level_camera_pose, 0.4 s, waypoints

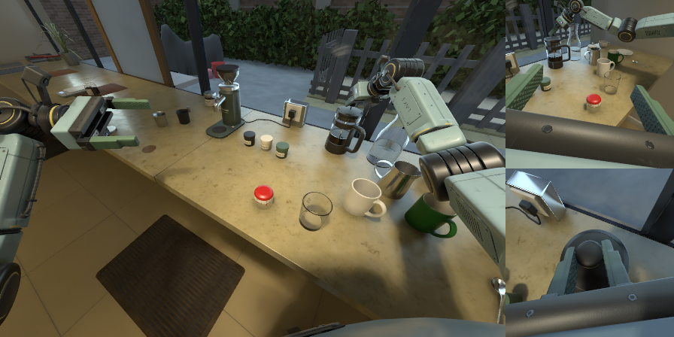R 386 271 674, -4 68 73, 100 -2 7, 30. L -244 179 347, 99 7 16, 14 19 -97, 110. Camera 489, 0 67 74, 100 0 0
R597568419496568573600498507030 L439545337599507516514519403110

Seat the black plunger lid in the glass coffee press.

R596568419496568573600498507060
